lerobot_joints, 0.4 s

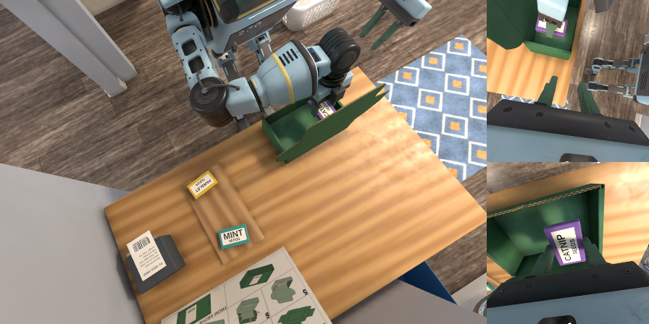R joints 127 15 -81 97 -94 98 -99, 504 -9 948, 17 1 -99, -2 100 0, 55. L joints 124 55 -62 117 -63 88 -20, 428 165 1051, 1 -50 -87, -100 -2 1, 40. Torso joints 335. Base. Camera 704 -348 1581, -26 6 -96, 49 87 -8
{"right_j1.pos": 126.6, "right_j2.pos": 14.7, "right_j3.pos": -80.9, "right_j4.pos": 97.2, "right_j5.pos": -93.8, "right_j6.pos": 97.9, "right_j7.pos": -99.2, "right_grip.pos": 50, "left_j1.pos": 124.5, "left_j2.pos": 54.5, "left_j3.pos": -62.2, "left_j4.pos": 116.8, "left_j5.pos": -62.8, "left_j6.pos": 87.6, "left_j7.pos": -20.1, "left_grip.pos": 36, "t1.pos": 335.1, "forward.pos": 0.0, "left.pos": 0.0, "turn_left.pos": 0.0}

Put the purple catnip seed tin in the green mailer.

{"right_j1.pos": 120.9, "right_j2.pos": 15.4, "right_j3.pos": -85.2, "right_j4.pos": 99.2, "right_j5.pos": -99.9, "right_j6.pos": 93.0, "right_j7.pos": -98.0, "right_grip.pos": 40, "left_j1.pos": 124.5, "left_j2.pos": 54.5, "left_j3.pos": -62.2, "left_j4.pos": 116.8, "left_j5.pos": -62.8, "left_j6.pos": 87.6, "left_j7.pos": -20.1, "left_grip.pos": 36, "t1.pos": 335.1, "forward.pos": 0.1, "left.pos": 0.0, "turn_left.pos": 0.0}
